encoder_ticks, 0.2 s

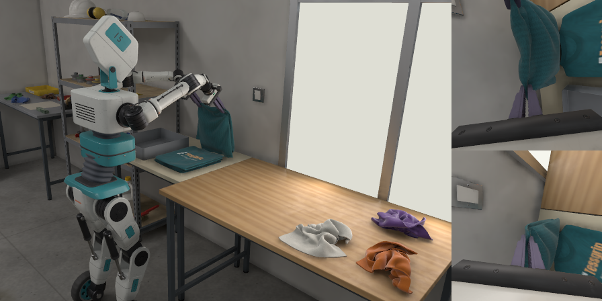R joints 117 12 -124 59 -85 52 141, 751 -131 313, 67 -2 -74, -74 2 -67, 8. L joints 107 7 -104 50 -99 60 -43, 758 72 313, 67 -2 -74, -74 3 -67, 7. Torso joints 377. Base. Camera -1019 -1712 852, 71 62 -32, 67 -75 3
3381,2185,637,2719,1085,2638,3653,8,3268,2129,861,2621,924,2736,1557,7,377,0,0,2048

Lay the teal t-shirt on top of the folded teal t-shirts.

3385,2205,632,2778,1086,2648,3681,6,3265,2158,855,2690,926,2756,1592,6,377,0,0,2048
